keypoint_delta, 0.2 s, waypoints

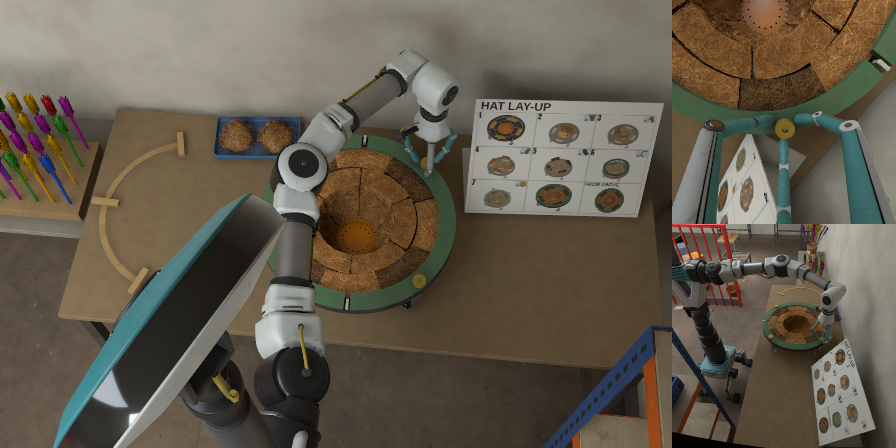R 178 1609 1024, 0 100 0, 4 0 100, 38, tips 0 -25 200, 22 13 200, -21 12 200. Base. Camera 1748, -2 88 47, 100 2 0

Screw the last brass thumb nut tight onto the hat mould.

R499500500534501514468501486t500500500i500500500m501501500 B500500500
